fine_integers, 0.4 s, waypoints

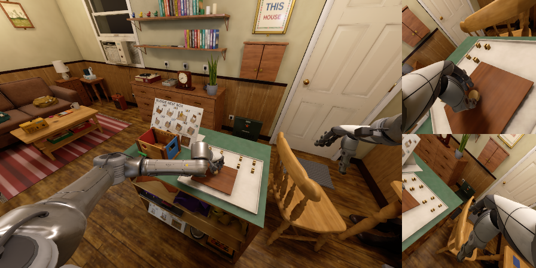R 535 -345 345, 0 0 -100, 100 0 0, 104, tips 9 -10 133, 25 112 135, 7 113 135, -11 113 131. L 625 29 62, 0 0 -100, -83 56 0, 29, tips 15 -28 134, 26 -73 135, 7 -73 135, -11 -44 71. Base. Head 11 37. Camera 141 16 676, 78 16 -61, 20 -98 0
53486,-34458,34507,-22190,-22199,4,10370,876,-995,13308,2491,11224,13492,654,11268,13535,-1140,11307,13135,62456,2912,6207,-14643,27762,53,2863,1492,-2843,13418,2598,-7343,13539,695,-7310,13519,-1067,-4364,7100,0,0,0,1992,6492

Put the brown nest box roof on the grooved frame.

53482,-34489,34495,-22200,-22206,1,10370,877,-993,13308,2491,11221,13493,655,11266,13535,-1140,11305,13136,62395,2871,5039,-14643,27746,35,2213,1553,-3168,13381,2558,-6583,13504,693,-6906,13497,-1070,-4376,7063,2,6,0,1967,6509
